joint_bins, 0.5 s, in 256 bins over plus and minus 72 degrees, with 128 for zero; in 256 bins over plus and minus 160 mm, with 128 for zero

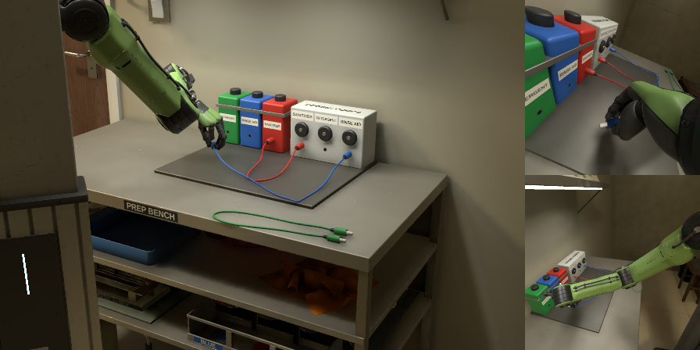R joints 14 37 83 -114 131, 405 -525 55, 16 -18 -97, -77 -63 -1, 6, tips 3 40 121, 23 56 125, 7 67 127, -10 43 56. Torso joints 736. Base. Camera -1433 -78 654, 89 -29 -35, -31 -95 0

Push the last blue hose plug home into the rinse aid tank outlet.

137 124 107 132 127 0 128 128 128 128 128 128 128 128 128 128 128 128 128 128 128 128
